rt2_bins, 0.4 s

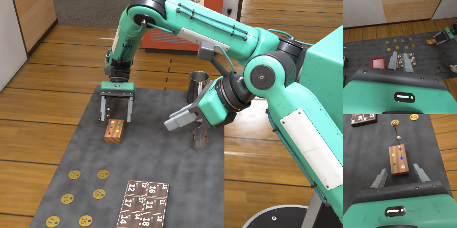R 368 -652 36, 54 46 -70, 64 -76 0, 76. L 545 -223 369, 36 -67 -64, -92 -37 -13, 16. Camera 966 166 830, -57 -54 -61, -69 72 1

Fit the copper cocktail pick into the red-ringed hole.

0 107 110 175 128 128 128 78 128 128 128 128 128 128 217
